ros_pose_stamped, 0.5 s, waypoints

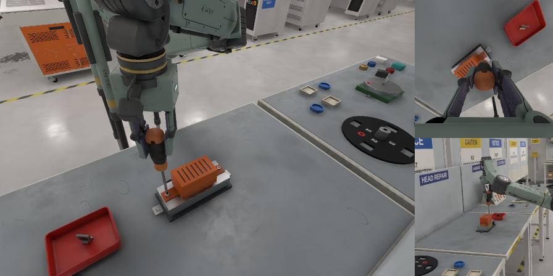R 717 -173 219, 0 0 -100, -62 -79 0, 31. Base. Camera 1000 -266 499, -60 44 -67, 56 83 4
pose: {position: {x: 0.7171, y: -0.1735, z: 0.2187}, orientation: {x: 0.945, y: -0.328, z: 0.002, w: 0.001}}
gripper: {position: 0.0311}
base: {forward: 0.0000, left: 0.0000, turn_left: 0.000}

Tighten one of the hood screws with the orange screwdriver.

pose: {position: {x: 0.7130, y: -0.1715, z: 0.2157}, orientation: {x: 0.597, y: -0.802, z: 0.000, w: 0.002}}
gripper: {position: 0.0000}
base: {forward: -0.0003, left: 0.0000, turn_left: 0.000}
